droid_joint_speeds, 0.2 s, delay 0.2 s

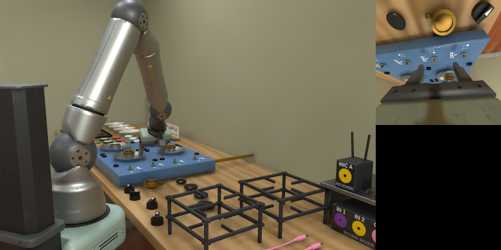R joints 33 23 30 126 51 19 81, 521 39 963, 39 39 -83, -72 70 -1, 75. Torso joints 535. Base. Camera -657 -598 1307, 91 38 -17, 38 -93 -1

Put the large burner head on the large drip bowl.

[0.34, 0.41, 0.30, 0.13, 0.29, -0.42, -0.59, 0.32, 0.004, 0.000, 0.000, 0.00]
